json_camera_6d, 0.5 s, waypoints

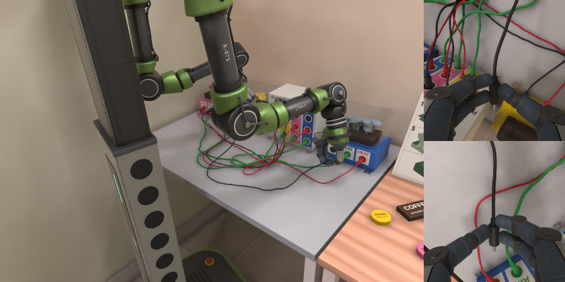R 396 67 1049, 1 74 68, -40 -62 68, 5, tips 0 -12 144, 12 9 146, -12 11 146. L 149 -135 1270, 48 79 38, -73 12 68, 6, tips 0 12 144, 12 -10 146, -12 -11 146. Base. Camera 701, -10 -87 -49
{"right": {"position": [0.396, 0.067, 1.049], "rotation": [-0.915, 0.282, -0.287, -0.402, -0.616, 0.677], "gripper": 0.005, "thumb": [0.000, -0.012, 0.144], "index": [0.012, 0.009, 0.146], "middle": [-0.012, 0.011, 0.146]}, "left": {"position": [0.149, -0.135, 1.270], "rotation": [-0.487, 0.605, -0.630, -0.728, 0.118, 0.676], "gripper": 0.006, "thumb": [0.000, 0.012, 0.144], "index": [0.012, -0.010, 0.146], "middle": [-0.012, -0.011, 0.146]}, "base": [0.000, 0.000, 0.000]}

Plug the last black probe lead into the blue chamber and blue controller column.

{"right": {"position": [0.433, 0.038, 1.121], "rotation": [-0.706, 0.458, -0.540, -0.705, -0.529, 0.473], "gripper": 0.000, "thumb": [0.000, 0.005, 0.135], "index": [0.012, -0.005, 0.140], "middle": [-0.012, -0.005, 0.139]}, "left": {"position": [0.293, -0.109, 1.190], "rotation": [-0.712, 0.492, -0.501, -0.578, -0.007, 0.816], "gripper": 0.000, "thumb": [0.000, -0.006, 0.135], "index": [0.012, 0.004, 0.139], "middle": [-0.012, 0.003, 0.139]}, "base": [0.000, 0.000, 0.000]}
